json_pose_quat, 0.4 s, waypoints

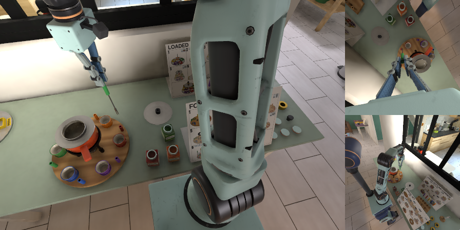R 413 251 399, -2 0 -100, -92 40 1, 12. Base. Camera -11 118 751, 55 -13 -83, -23 -97 0
{"arm": {"position": [0.413, 0.251, 0.399], "rotation": [0.009, 0.549, -0.836, -0.003], "gripper": 0.012}, "base": [0.000, 0.000, 0.000]}

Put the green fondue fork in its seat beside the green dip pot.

{"arm": {"position": [0.374, 0.394, 0.425], "rotation": [0.007, 0.552, -0.834, -0.006], "gripper": 0.000}}
